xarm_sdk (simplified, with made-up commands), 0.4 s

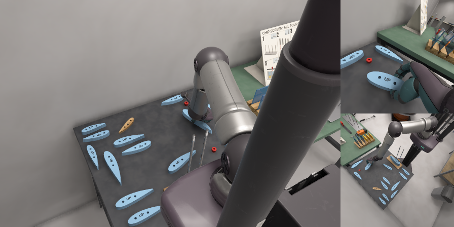R 609 -284 42, 33 7 -94, 20 -98 0, 33, tips 15 23 124, 24 71 125, 6 70 125, -10 40 61, -21 40 55. Base. Camera -154 333 1041, 61 -37 -71, -48 -88 4
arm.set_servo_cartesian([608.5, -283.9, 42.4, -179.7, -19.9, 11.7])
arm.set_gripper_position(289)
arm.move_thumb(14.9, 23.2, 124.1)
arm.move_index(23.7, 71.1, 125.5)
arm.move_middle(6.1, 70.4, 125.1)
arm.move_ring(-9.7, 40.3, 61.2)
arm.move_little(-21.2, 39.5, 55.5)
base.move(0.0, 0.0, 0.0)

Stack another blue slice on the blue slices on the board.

arm.set_servo_cartesian([528.6, -236.0, 103.0, -179.8, -19.7, 24.0])
arm.set_gripper_position(158)
arm.move_thumb(16.2, 44.5, 117.9)
arm.move_index(22.5, 59.4, 123.1)
arm.move_middle(5.8, 59.6, 121.8)
arm.move_ring(-9.6, 41.3, 56.7)
arm.move_little(-20.7, 40.3, 52.2)
base.move(-0.1, -0.1, 0.0)
